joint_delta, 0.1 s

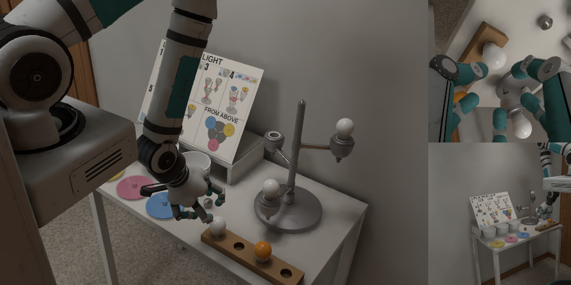R joints 15 60 142 -1 -53 8, 382 -82 153, 49 -12 -87, 80 -35 50, 53, tips 0 -34 147, 33 -10 147, 20 28 147, -20 28 147, -32 -10 147. Torso joints 870. Base. Camera -235 -526 845, 69 46 -55, 56 -83 0

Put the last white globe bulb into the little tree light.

R496481472507598497501t500500500i500500500m500500500r500500500l500500500
